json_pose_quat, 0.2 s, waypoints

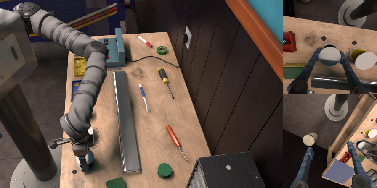R 283 -326 1161, 0 0 -100, 34 94 0, 124. L 506 -125 914, 0 1 -100, -50 86 1, 65. Camera 877 -506 1857, -24 62 -74, 92 39 3
{"right": {"position": [0.283, -0.326, 1.161], "rotation": [0.001, -0.173, -0.985, 0.002], "gripper": 0.124}, "left": {"position": [0.506, -0.125, 0.914], "rotation": [0.001, -0.260, 0.966, 0.003], "gripper": 0.065}}

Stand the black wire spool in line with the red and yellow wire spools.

{"left": {"position": [0.506, -0.125, 0.913], "gripper": 0.098}}
